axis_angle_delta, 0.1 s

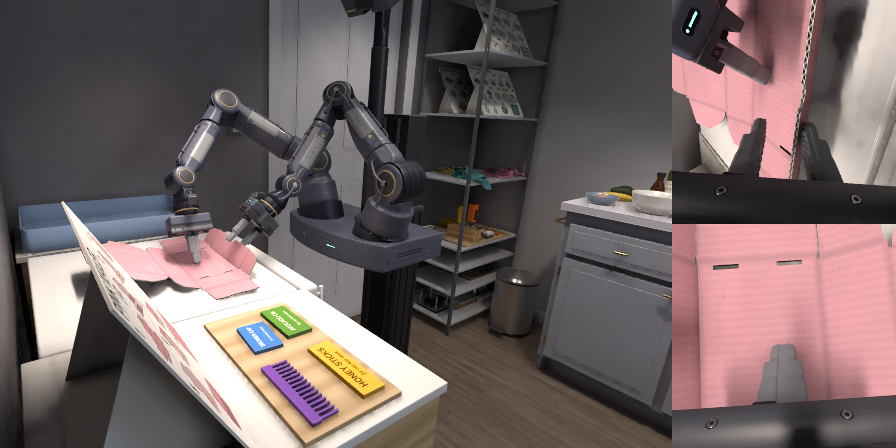R 521 -94 870, 3 48 -88, 100 -4 1, 0. L 422 -60 911, 76 -3 -65, -65 3 -76, 31. Base. Camera 906 921 1271, -63 -73 -27, -77 64 5

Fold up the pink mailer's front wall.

right position: -0.2 0.0 -0.7; rotation: -0.50 0.84 0.21 0.5
left position: 2.2 -0.1 0.6; rotation: -0.41 -0.91 0.01 0.6; gripper: 3.0
base: 0.0 0.0 0.0
